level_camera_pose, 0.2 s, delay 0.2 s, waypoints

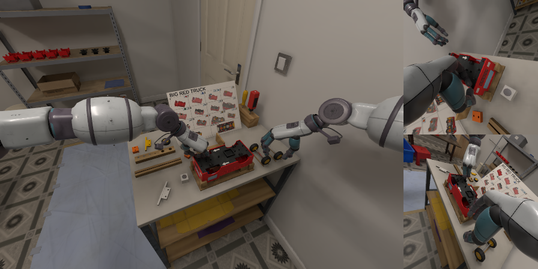R 311 502 460, 0 100 0, -90 0 44, 48, tips 21 24 153, 34 92 154, 9 92 155. L -28 558 498, -4 96 29, -99 -8 14, 0, tips 24 -44 134, 27 -71 136, 9 -55 82. Base. Camera 662, 0 66 76, 100 0 0
R578625365500600500410500544048t500500500i500500500m500500500 L493639375496596529401492514000t500500500i500500500m500500500 B500500500

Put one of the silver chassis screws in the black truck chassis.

R578625365500600500411500545048t500501500i500499500m500501499 L493639375496596529401492514005t500504500i499495500m500501509
